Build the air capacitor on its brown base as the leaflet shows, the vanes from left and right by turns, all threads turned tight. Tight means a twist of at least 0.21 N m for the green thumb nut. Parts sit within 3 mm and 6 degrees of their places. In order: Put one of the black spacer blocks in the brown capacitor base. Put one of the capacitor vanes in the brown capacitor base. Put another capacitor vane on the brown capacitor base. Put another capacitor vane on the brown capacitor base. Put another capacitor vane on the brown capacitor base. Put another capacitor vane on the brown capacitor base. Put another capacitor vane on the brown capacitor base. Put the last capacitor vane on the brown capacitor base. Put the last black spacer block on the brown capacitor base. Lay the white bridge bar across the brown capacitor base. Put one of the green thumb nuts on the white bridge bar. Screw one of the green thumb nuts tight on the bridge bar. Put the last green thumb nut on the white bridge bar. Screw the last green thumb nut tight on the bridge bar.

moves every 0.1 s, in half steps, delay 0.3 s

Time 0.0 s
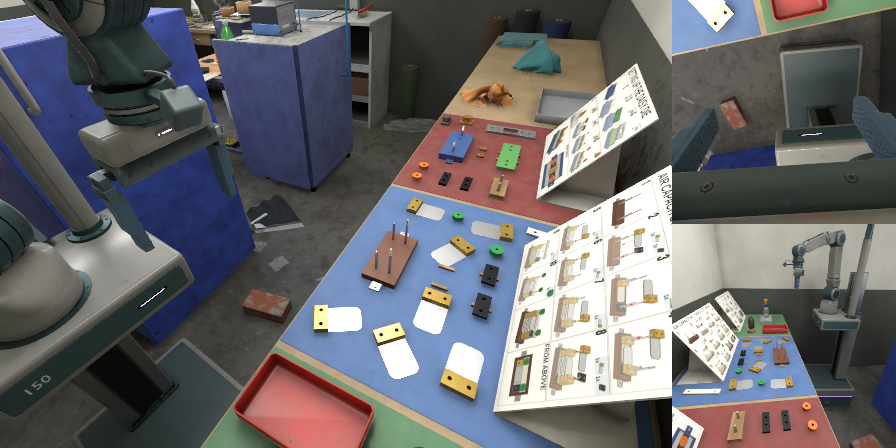C541 R454560329500600500442500419110e370476337

hold
R498498502505488509500
R493494503513470520500
R494492501515458531500
R492492501515452535500
R490492500512452536500
R490490500510454538500
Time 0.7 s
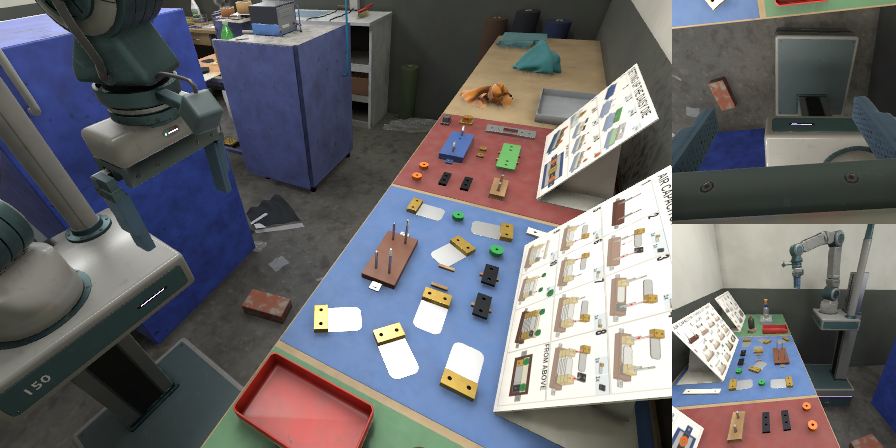C541 R453559329490599505454500411110e373476336

R492492499506466527500
R498496500502484512500
R496498499
hold
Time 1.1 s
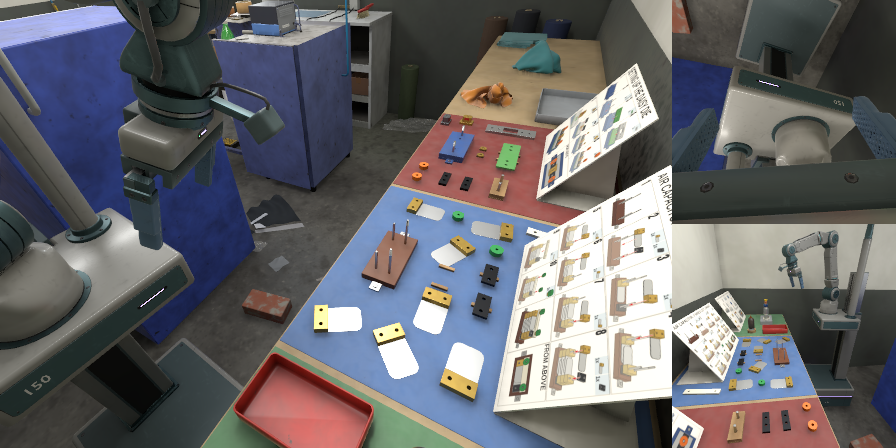C541 R451557329462592505487500401110e387479335

hold
hold
hold
B501500504
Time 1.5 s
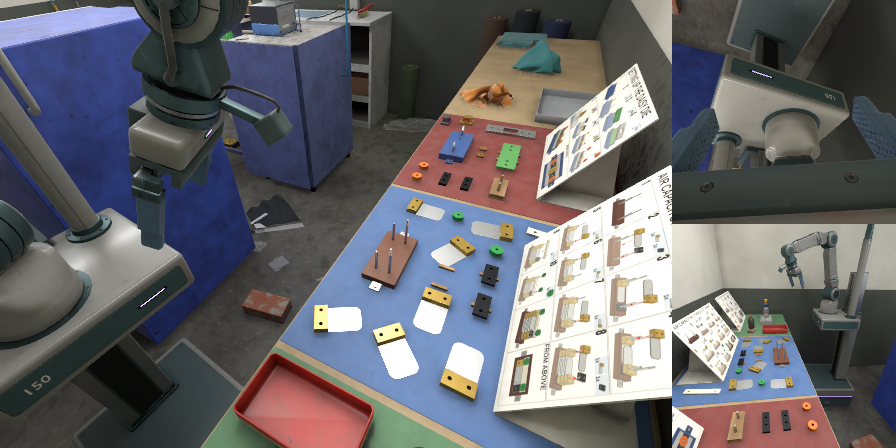C541 R451557329459591504491500400110e390479334

B503500511
B505500520
B506500529
R502500502 B508500536
B510500543
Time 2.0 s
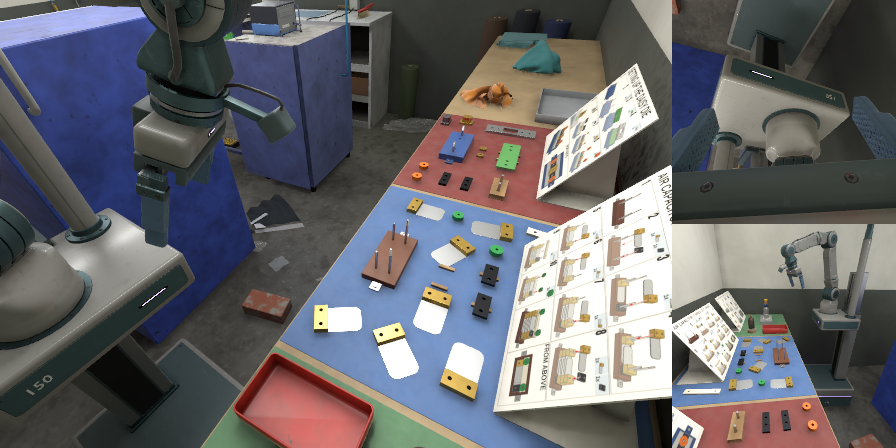C541 R451557330459591503492500400110e390479335

B511501548
B513501555
B514501560
R500500500 B515501565
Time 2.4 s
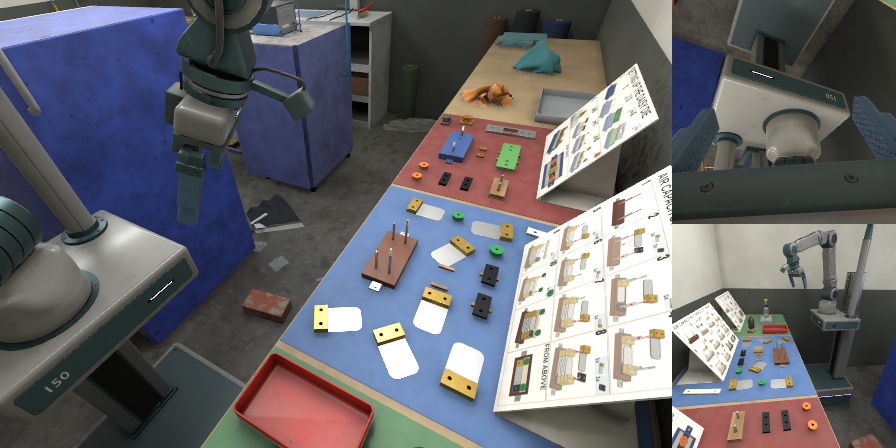C541 R456557340459591498503500400110e394479337

B516501570
B518501575
B519501578
R500500500 B519502581
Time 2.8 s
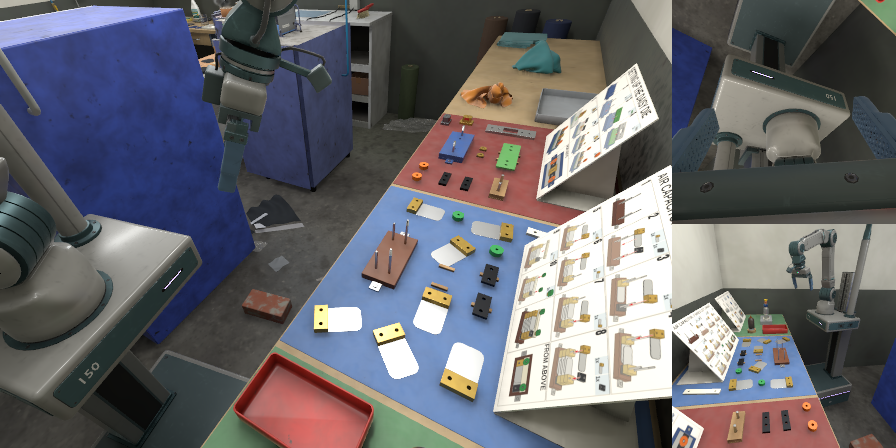C541 R460557355460591491521500402110e400479341

B519502584
B520502585
B520502585
B520502585
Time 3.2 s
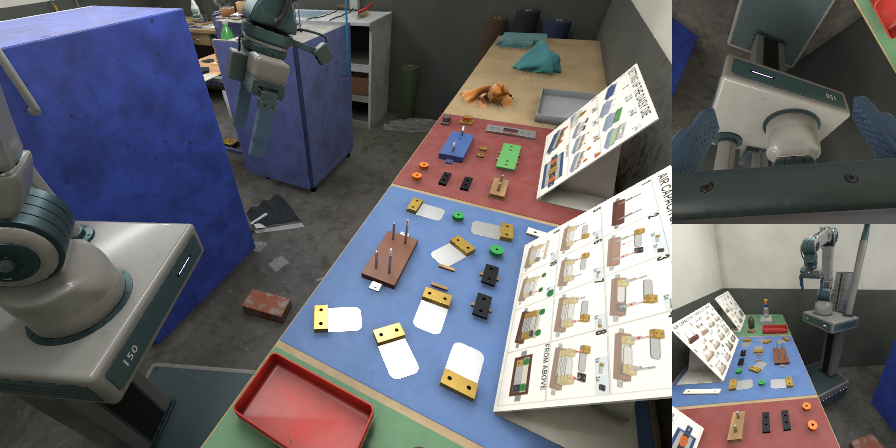C541 R462557376463591482544500410110e407479348

B520502585
B520502583
B519502581
B518502577
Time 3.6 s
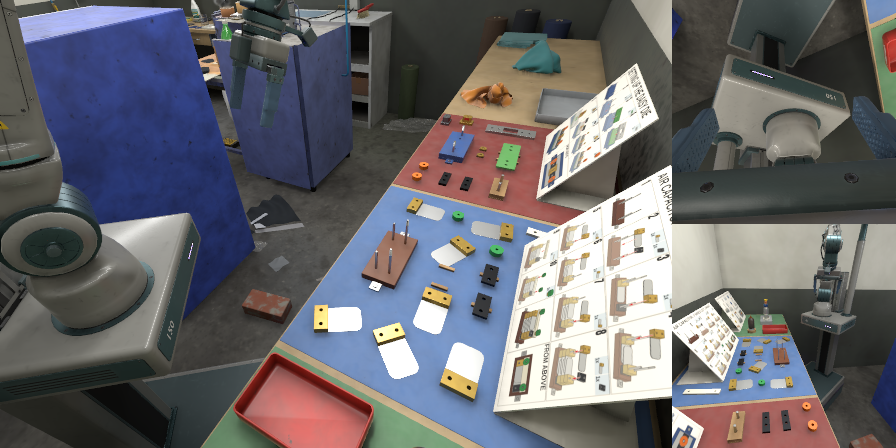C541 R458557399469591473565500424110e412479358

B517502574
B517502570
B516501566
B514501560
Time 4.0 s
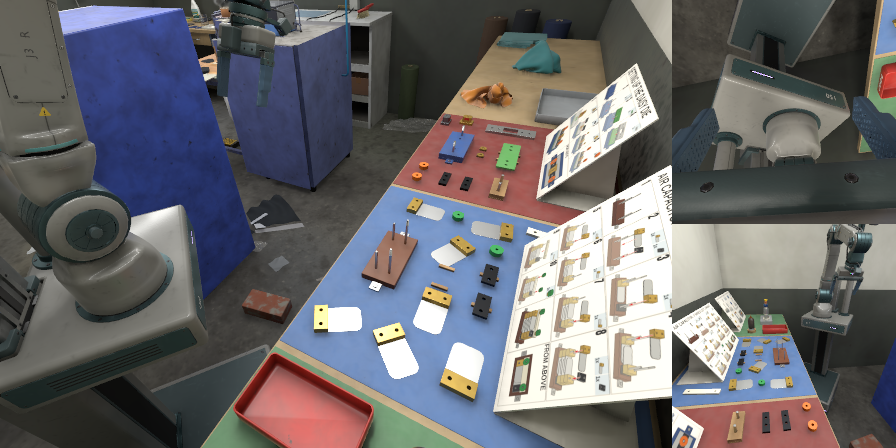C541 R450557419477591467581500442110e415479368

B513501555
B512501550
B510501543
B508501535
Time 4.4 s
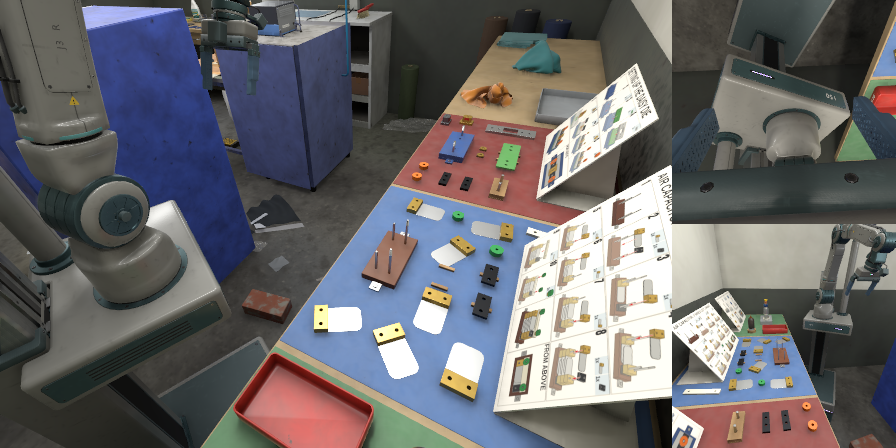C541 R440557433483591463591500458110e415479376

B506501528
B505501521
R502500498 B503501514
B502501507
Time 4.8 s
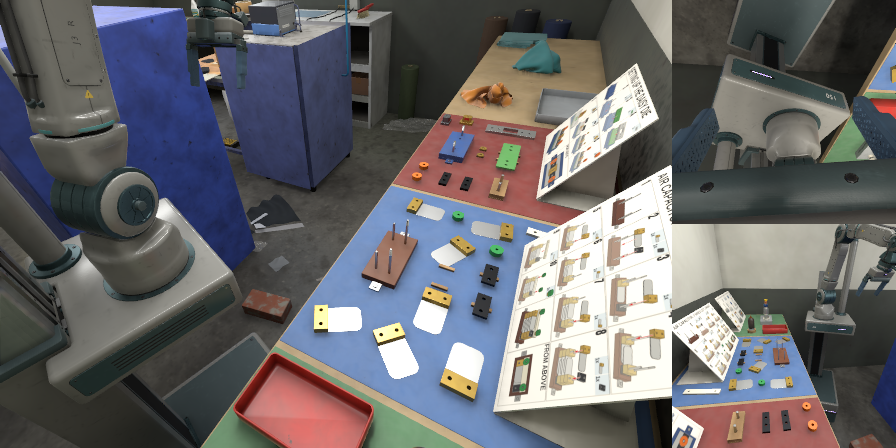C541 R432557441488591461595500470110e414479382

B506501509
B518501519
B533502533
B546502541
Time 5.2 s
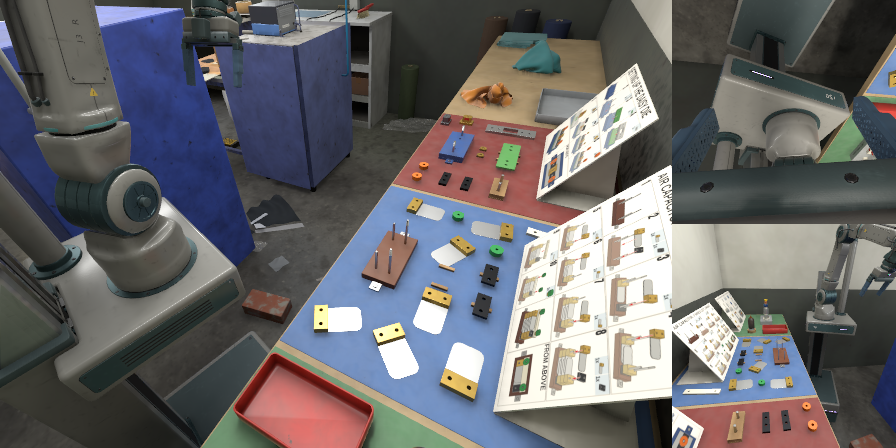C541 R430557442489591461596500473110e414479384

B555503548
R500500502 B560503554
B561503558
B558503555
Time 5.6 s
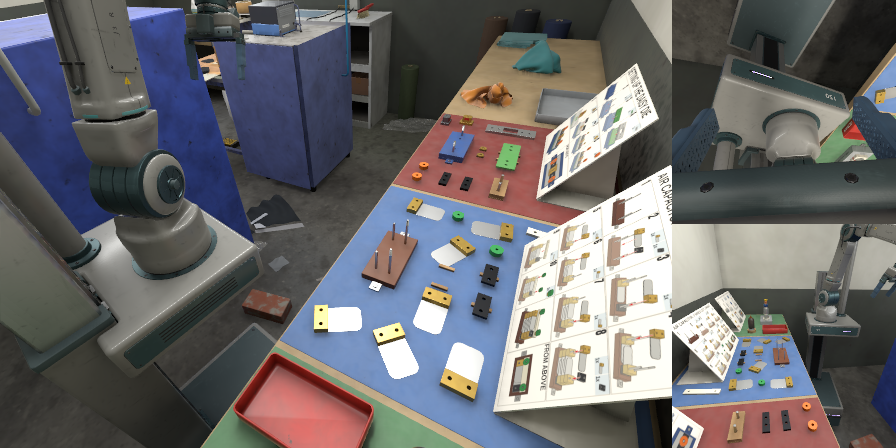C541 R429557457494591460599500484110e419479394

B551502550
B541502540
B529501527
B514500511
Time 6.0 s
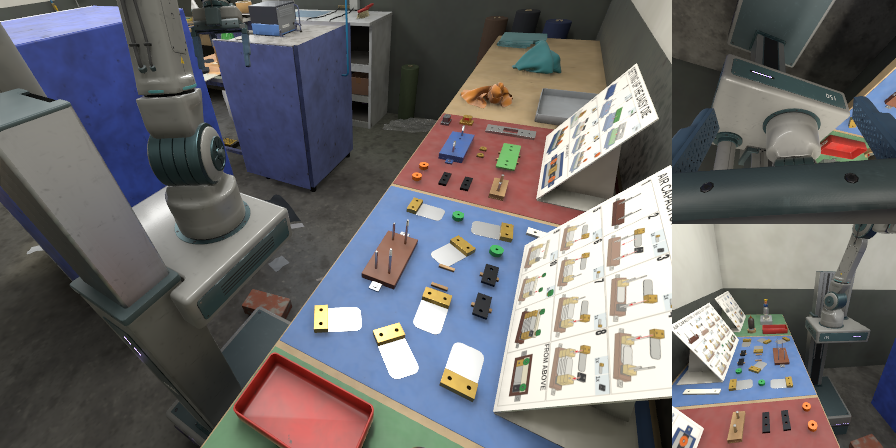C541 R427557481501591459600500501110e428479417

R503498496
hold
hold
hold
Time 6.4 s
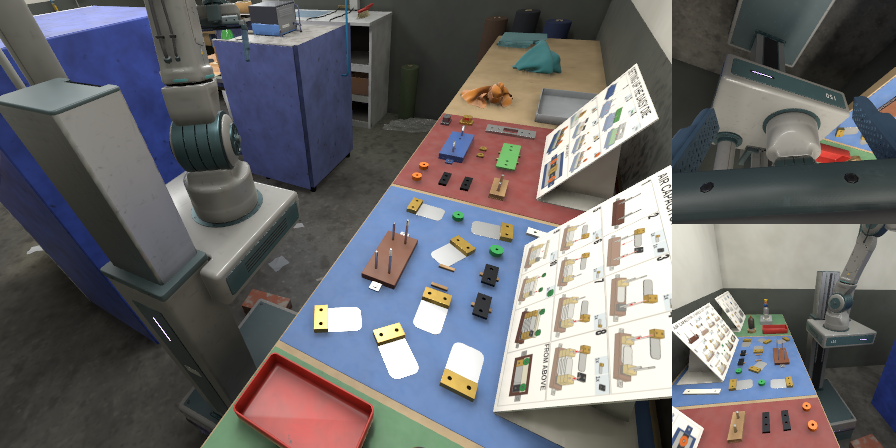C541 R425557491504591459600500508110e430479429

hold
R500500500
hold
hold
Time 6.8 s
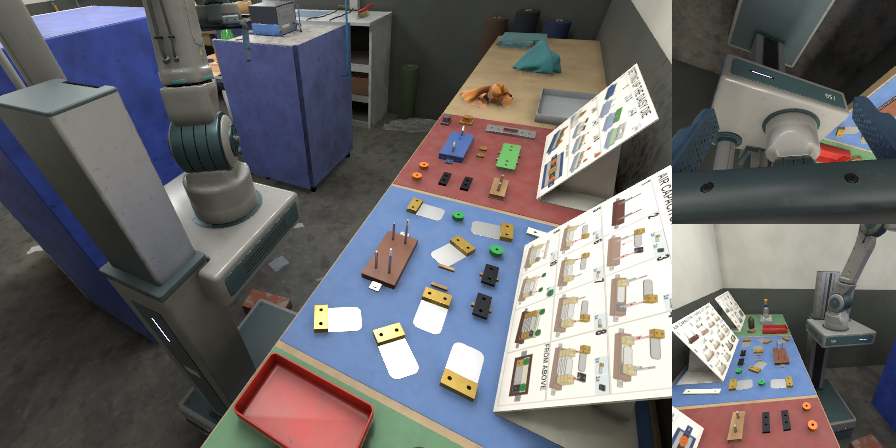C541 R425557490503591459600500508110e431479429

hold
R515508484500500500460
R534518467502500500460
R555528444504500501460
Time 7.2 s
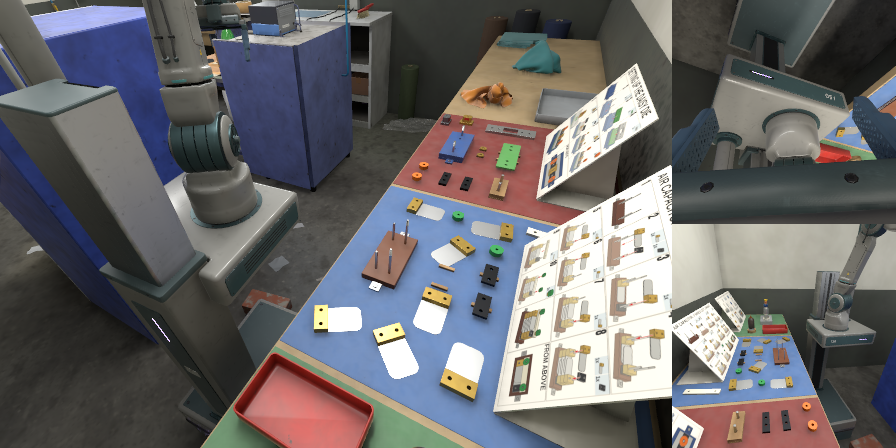C541 R425557490504591459600500508110e430479429

R570536430506500501466
R579542423510500500500
R579542423512500500500
R579542423514500500500
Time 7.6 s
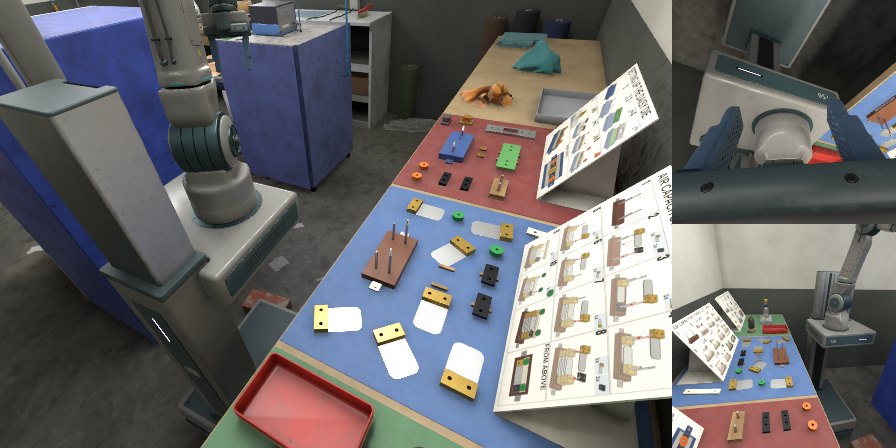C541 R433561481503592461600500508055e432478423

R579544423516500501500
R579544423516500501500
R579542423516500501500
R579542423516502501500
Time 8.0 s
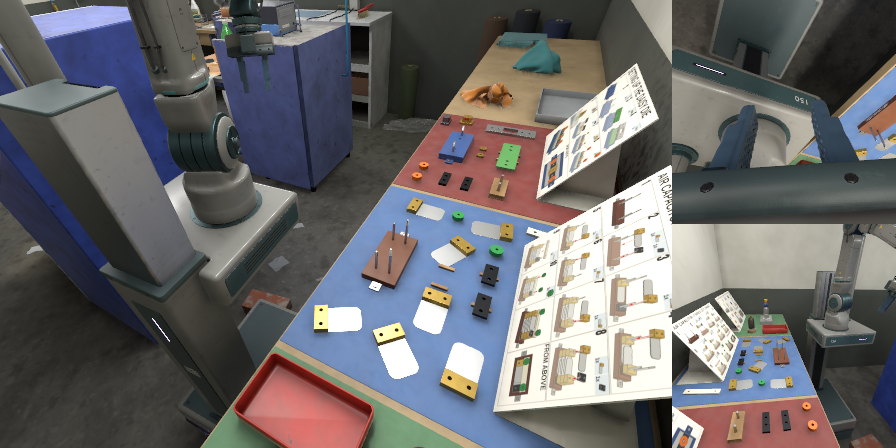C541 R450571465502595470600500508044e433476407

R581542424514504500500
R581542424514508500500
R581542424512510498500
R579542421511512498500
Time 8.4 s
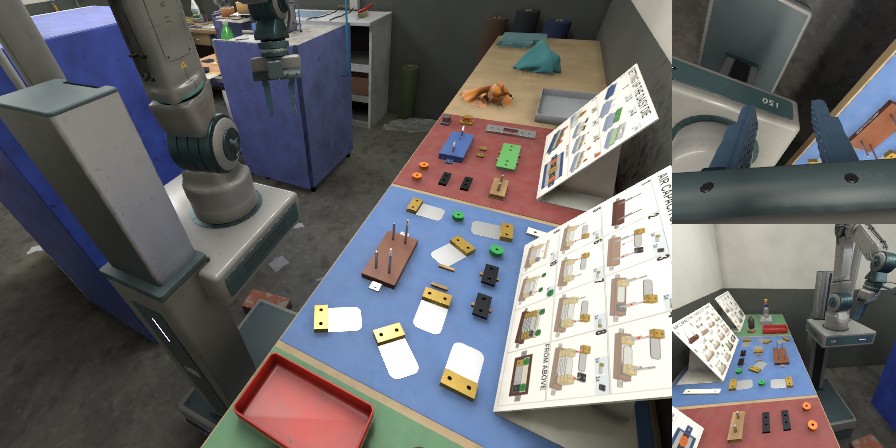C541 R467580449501598482600501507044e433477393

R579542421510514500500
R581542424510514500500
R583542422509514497500
R584542420507516497500
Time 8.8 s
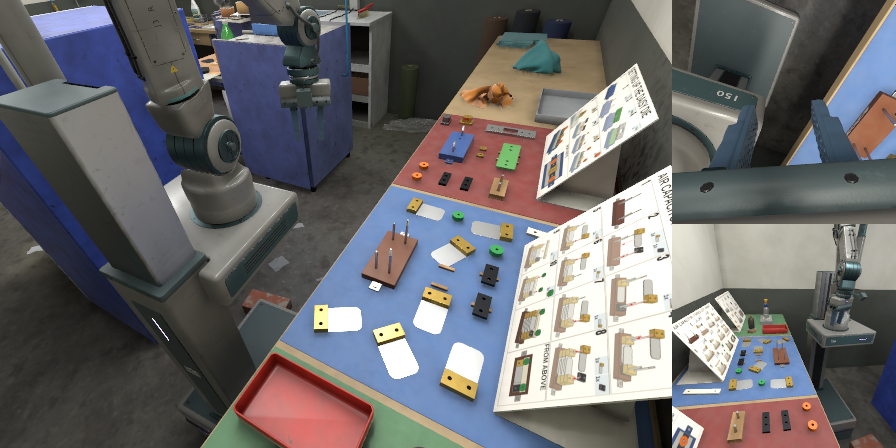C541 R484589432499600491600501499044e432477391

R584542420505516497500
R586542420503516496500
R586542418501516496500
R586542418500516498500
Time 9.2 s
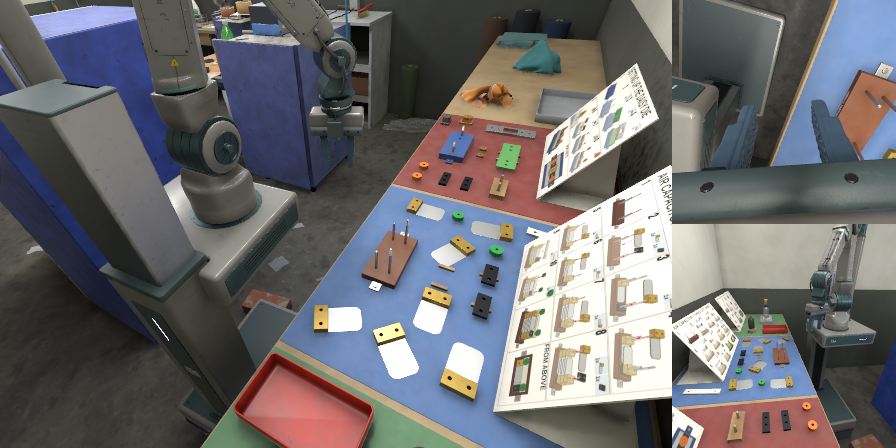C541 R501599416499600498599501488044e440476403

R584542418500516498500
R584544418500516498500
R582544420500516500500
R582542420500516500500e605560488
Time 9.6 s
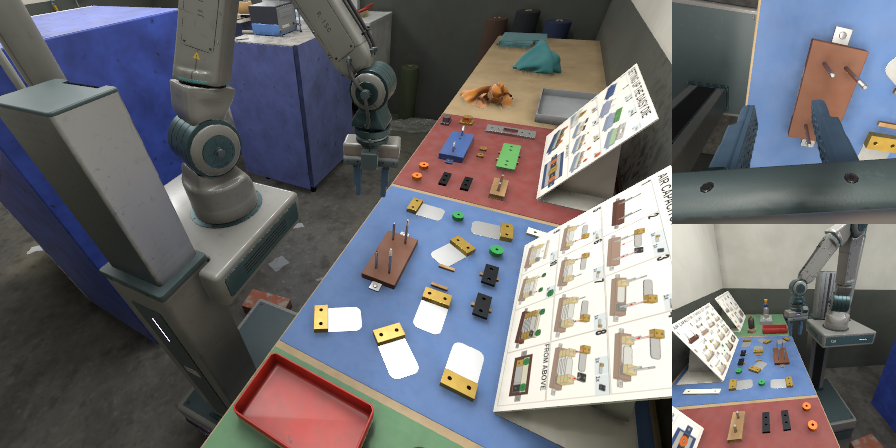C541 R518608399499600500597501477044e461482420

R582542420500518498500
R581542422498518498500
R582544420498516500500
R583544422500514500500
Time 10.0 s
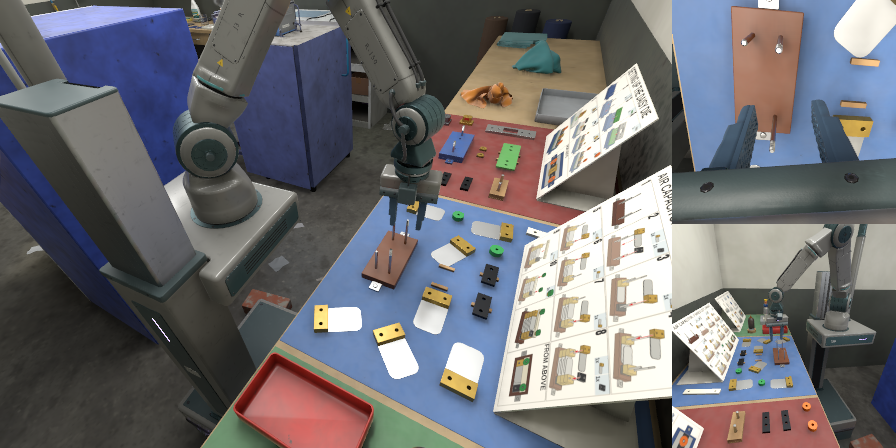C541 R535617381499600500594501465044e485493420

R583542422500514498500e572576455
R579542421500510498500e564578453
R574540429500506498500e556578450
R562532443
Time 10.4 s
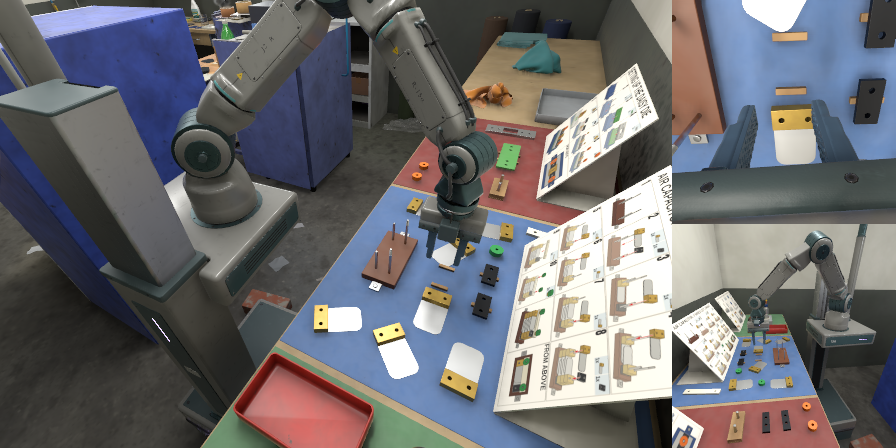C541 R553626364499600500589501454044e503508412

R542522462
R523510481
hold
hold
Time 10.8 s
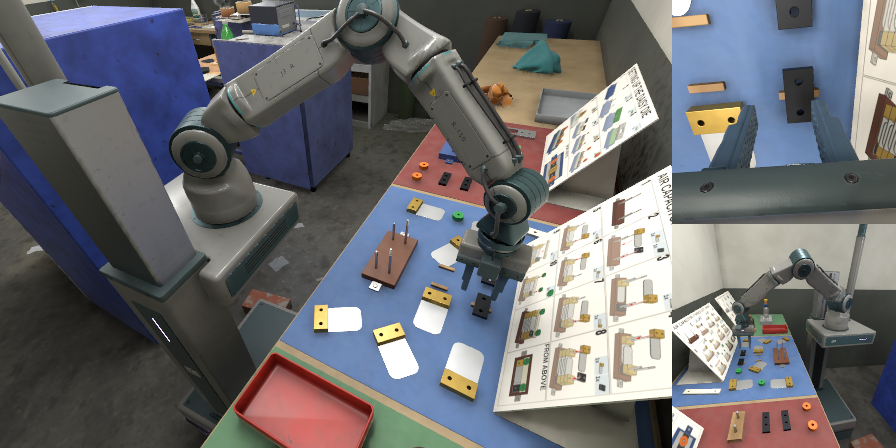C541 R566634350499600500587501451044e515524402

hold
R500500502
R500504502
R502518502
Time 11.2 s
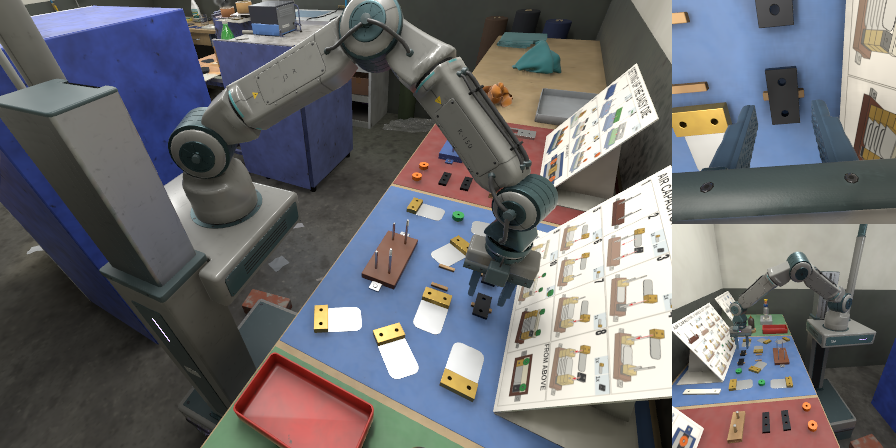C541 R568635348500600500587500451044e516527399

R502532502
R502536500
R500532500
R498518500
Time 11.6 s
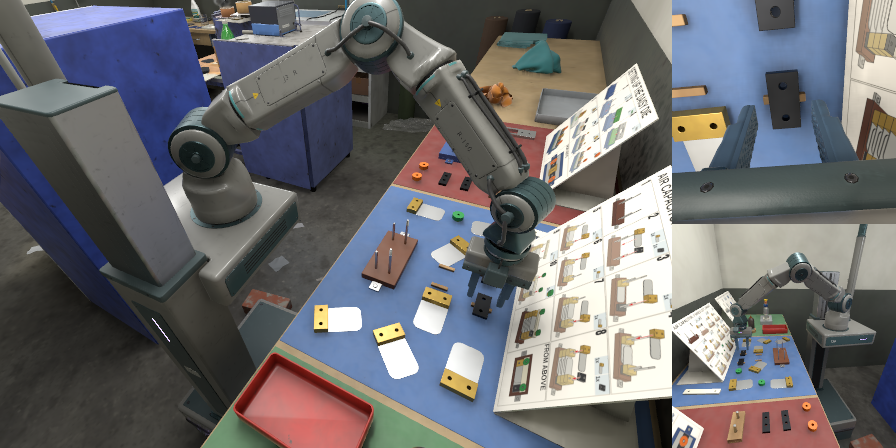C541 R568637349500600500587500451044e517527399

hold
hold
R500500500498500500471
hold
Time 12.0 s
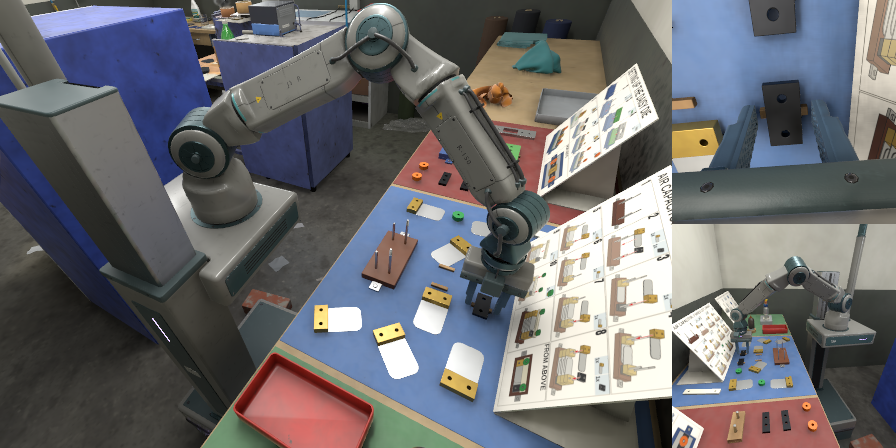C541 R568642349500600500587500451044e518531398

hold
hold
hold
hold
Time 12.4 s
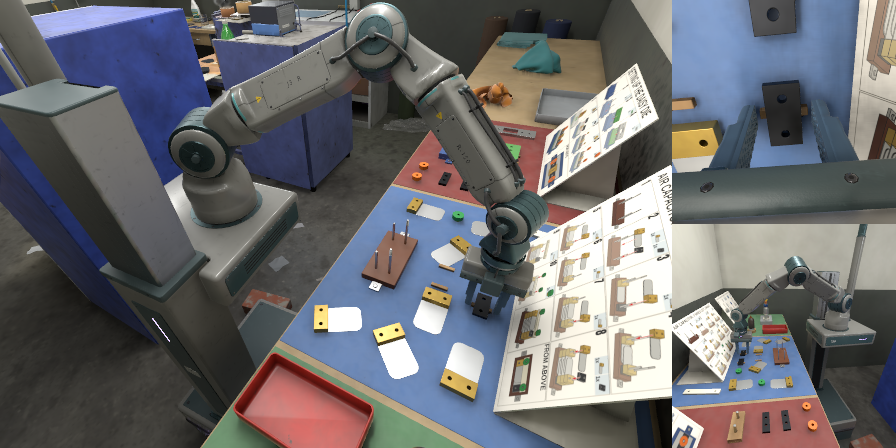C541 R569642349500600499587500451044e518531399

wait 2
R498478502
R491456505502504500500
R469444515502522500500
R449448528502542500500e471448540
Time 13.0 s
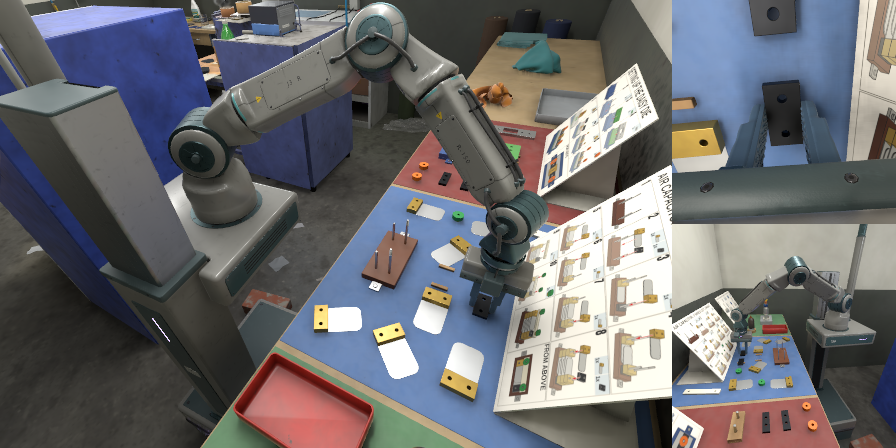C541 R568642349500600499587500451027e518531399

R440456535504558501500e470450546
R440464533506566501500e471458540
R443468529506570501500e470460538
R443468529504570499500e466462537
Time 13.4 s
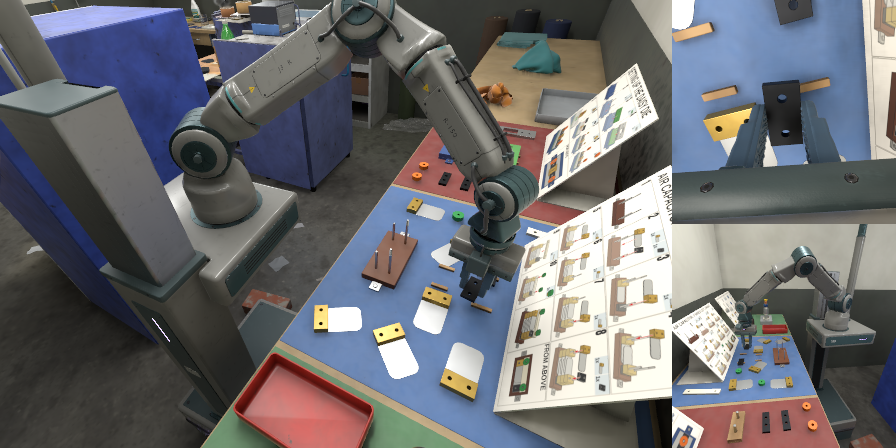C541 R561631353500600501575500433027e514522403

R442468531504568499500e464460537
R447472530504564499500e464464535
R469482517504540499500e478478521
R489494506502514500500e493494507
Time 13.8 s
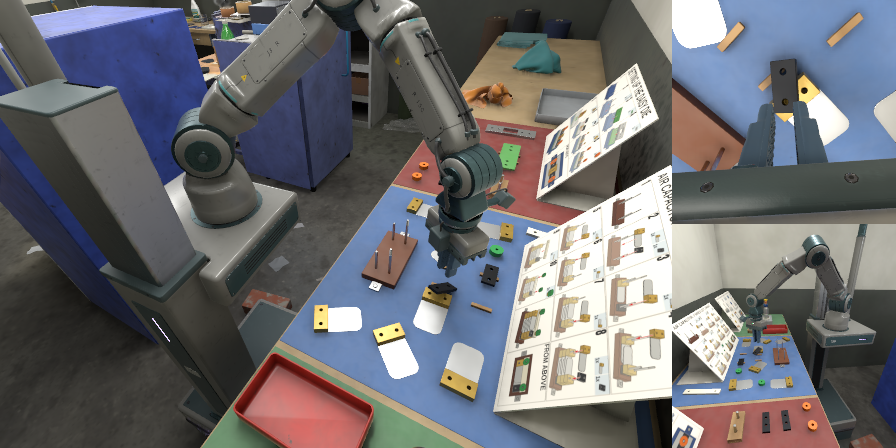C541 R548624359503600504532503405015e507512412

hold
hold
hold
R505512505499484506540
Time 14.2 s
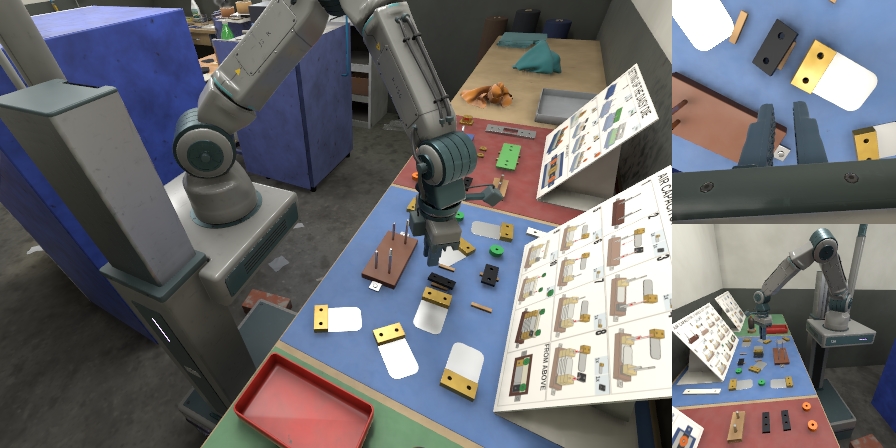C541 R543621362504600505508504400015e502507417

R513524508496468512540
R517532509493452517540
R517532507491442521519
R515530506487438520500
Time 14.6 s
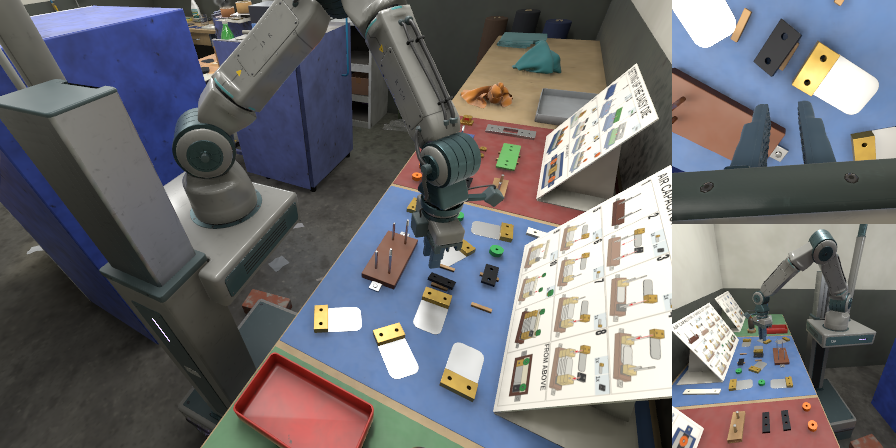C541 R543623363501600504516504401038e503508417

R517530507485438520500e523542536
R517530507483438518500e518542541
R519530505481442515500
R521528505486456510500
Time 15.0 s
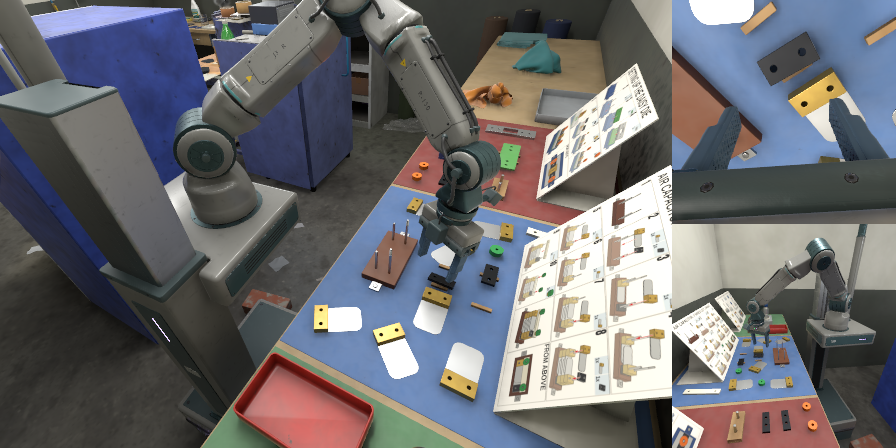C541 R547629364487599494555502416072e508516420

R519528507491472507500
R514518504496486501500
R504506503498496500500
hold
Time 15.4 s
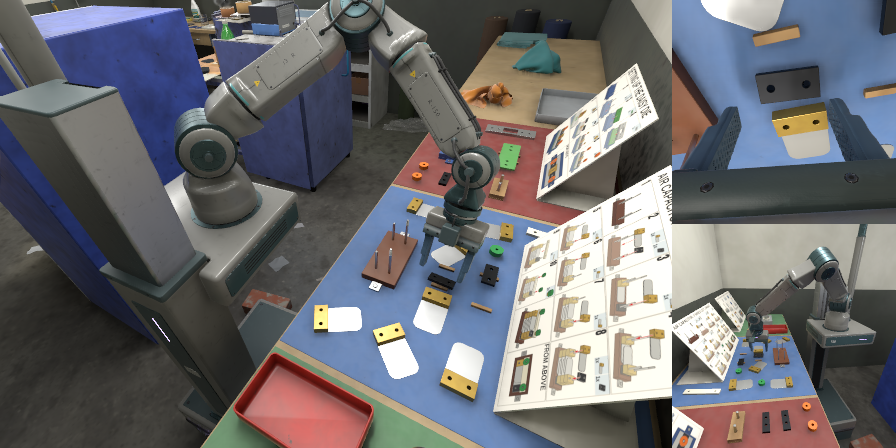C541 R551636366482596477581501442072e512525427

hold
R500514500
R500526498498502500500
R501528496
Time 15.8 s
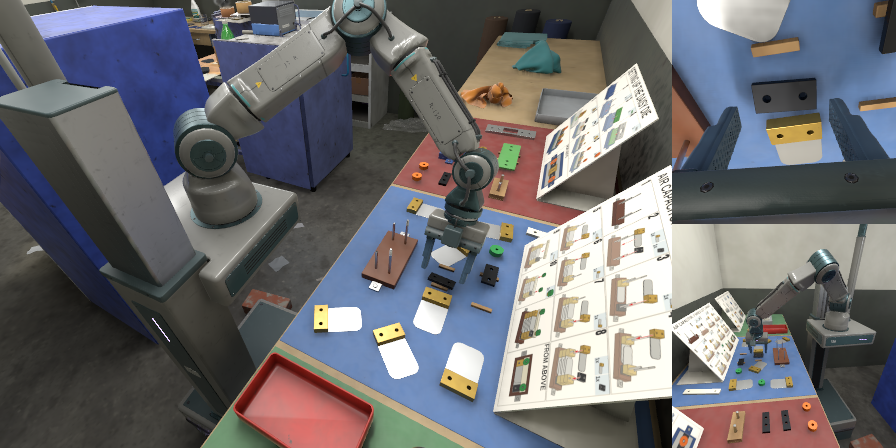C541 R552637366483595475584501445072e513527428

R499524496
hold
R498504500
hold
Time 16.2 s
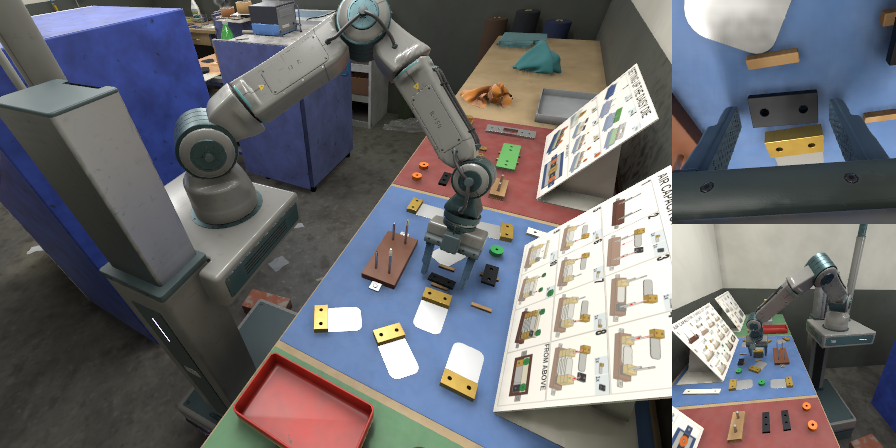C541 R552642366483595475583500444072e514529428

R500500502500500500471
R500500500
hold
hold
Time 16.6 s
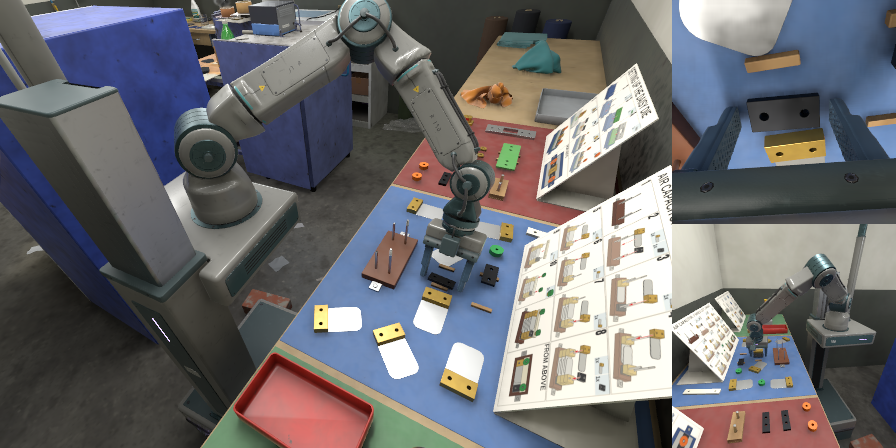C541 R552643365483595475583500444072e515530428

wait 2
R500480500
R494458501502500500500
R475434506507498493500e462434498
R456422511514496486500e440400484
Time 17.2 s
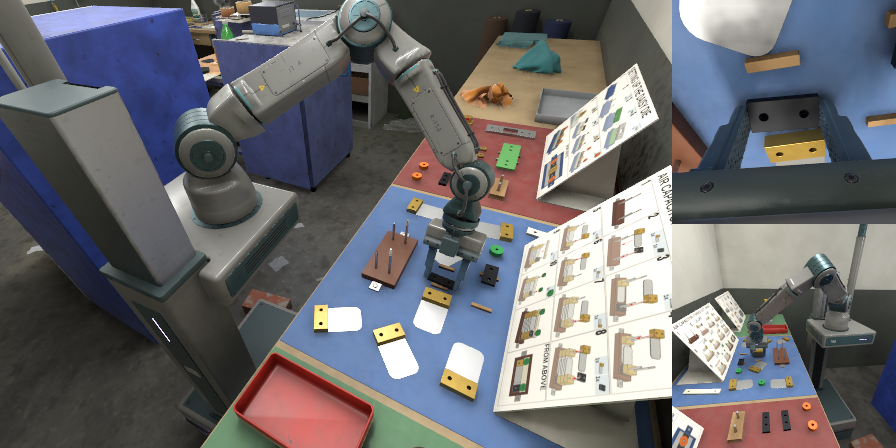C541 R552643366483595475583500444056e515530428

R441418517522494479500e419378461
R432422520526492478500e404376442
R424436520528492478500e397388433
R420450522525494480500e399408431
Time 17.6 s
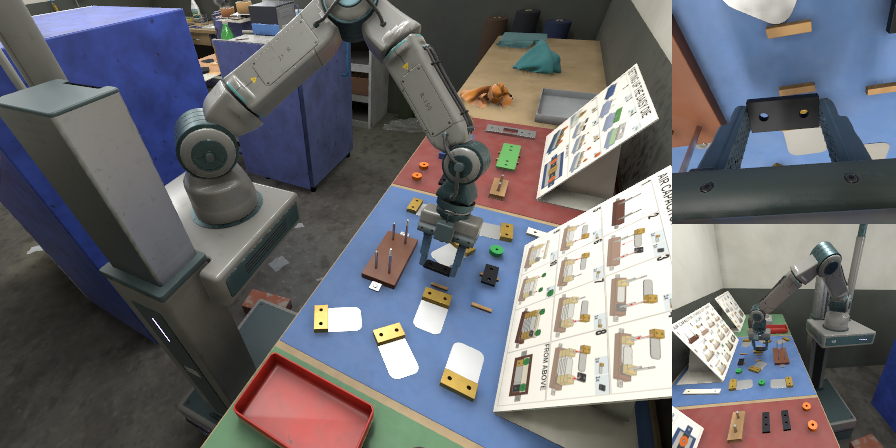C541 R547631367488597479584499446056e507517427

R426474519519496485500e421438447
R439496513509498491500
R456508509
R470510507502500500500
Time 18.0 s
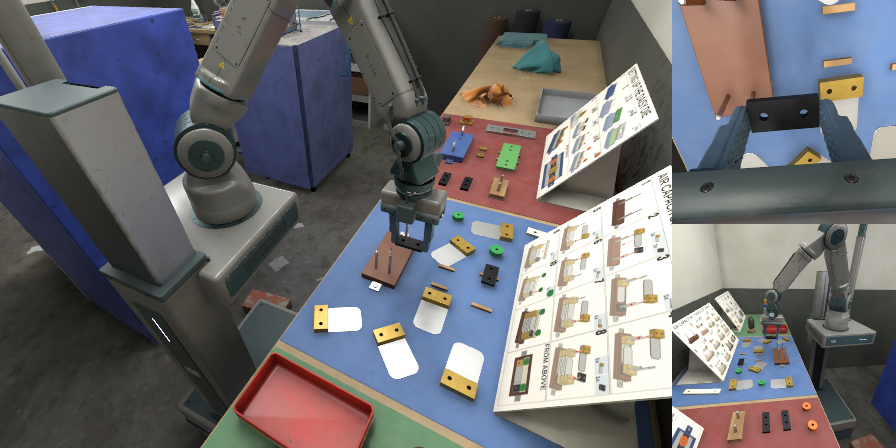C541 R532617371505600498586494450056e486493413

R483506503
hold
hold
hold
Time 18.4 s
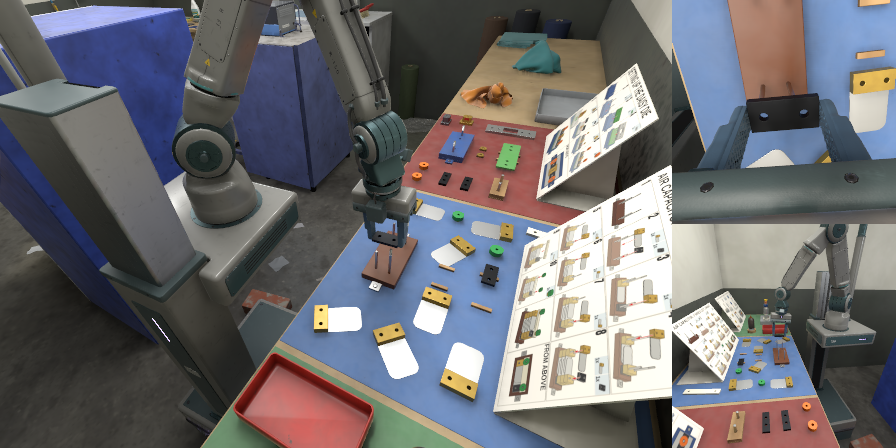C541 R521617374510600503586493450056e478488409

R500504498500498500500
R500510498
R500512498
R498512500
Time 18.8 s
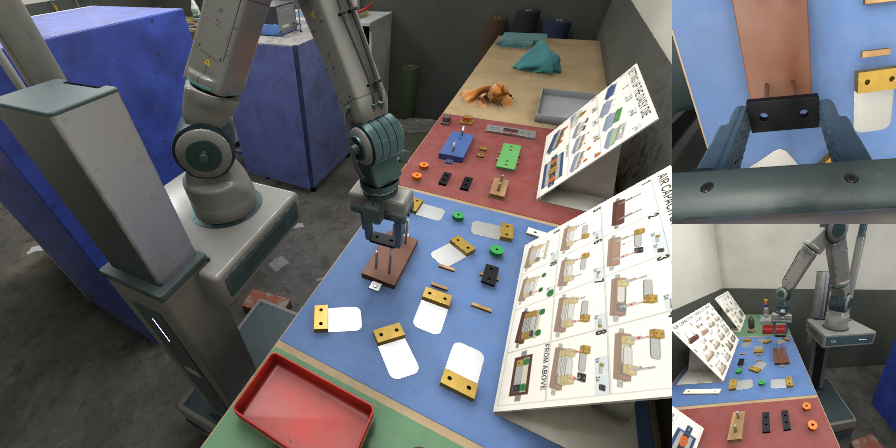C541 R521617374509600503586493450056e478488408

R498510500
R498510500500500498500
R500512498
R500512498
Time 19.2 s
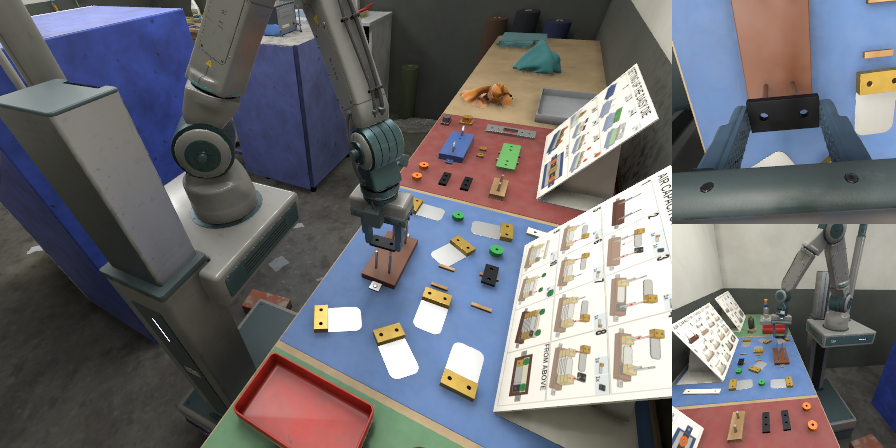C541 R521620373509600503587493451056e480489407

R500512500
R498510500
R498510500
R498512500
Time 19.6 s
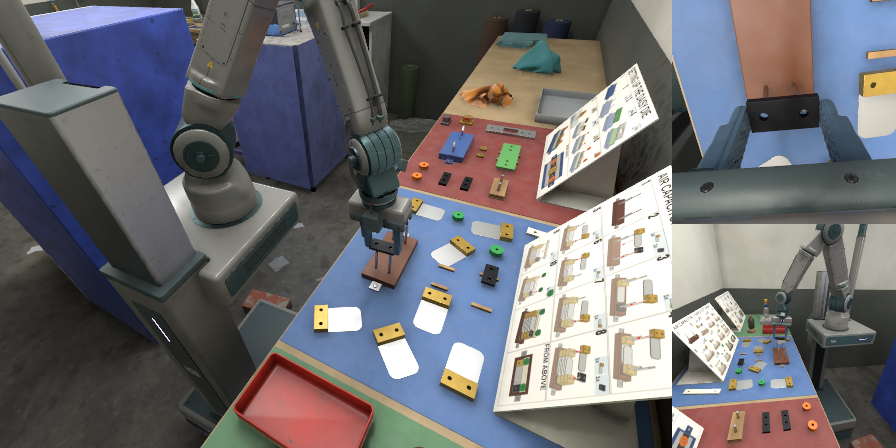C541 R521622373510599503587493451056e482490406

R498512500
R498512500500500502500
R498512500497500506500
R500512500496500512500
